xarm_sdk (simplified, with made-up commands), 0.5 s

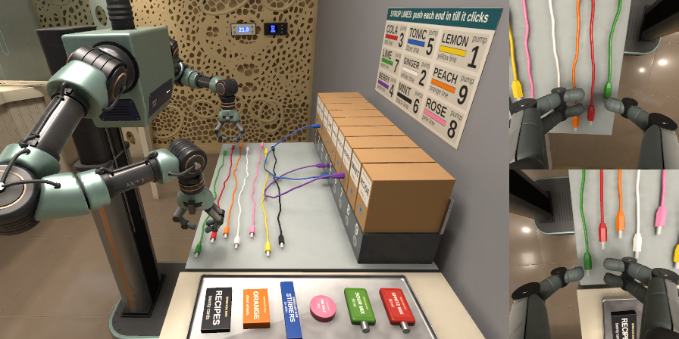R 271 -288 74, 0 16 -99, 100 0 0, 24, tips 0 -22 130, 12 20 130, -12 20 131. L 287 320 71, 0 -7 -100, -100 -1 0, 25, tips 0 22 129, 12 -20 131, -12 -20 131. Base. Camera 448 -915 592, -4 88 -47, 100 3 -3
right.set_servo_cartesian([271.3, -288.0, 73.6, -179.9, -9.0, 89.7])
right.set_gripper_position(165)
right.move_thumb(0.0, -21.6, 129.7)
right.move_index(11.5, 19.9, 130.4)
right.move_middle(-11.5, 20.1, 131.0)
left.set_servo_cartesian([286.6, 320.3, 71.4, 179.8, -4.2, -89.7])
left.set_gripper_position(169)
left.move_thumb(0.0, 21.9, 129.4)
left.move_index(11.5, -20.1, 130.9)
left.move_middle(-11.5, -20.4, 131.0)
base.move(0.0, 0.0, 0.0)

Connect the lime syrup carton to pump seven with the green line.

right.set_servo_cartesian([264.0, -290.8, 43.0, -180.3, 0.0, 89.8])
right.set_gripper_position(169)
right.move_thumb(0.0, -22.3, 129.6)
right.move_index(11.5, 20.0, 130.3)
right.move_middle(-11.5, 20.2, 130.9)
left.set_servo_cartesian([269.4, 323.6, 41.5, 180.0, 2.0, -89.7])
left.set_gripper_position(170)
left.move_index(11.5, -20.0, 131.2)
left.move_middle(-11.5, -20.2, 131.1)
base.move(0.0, 0.2, 0.0)
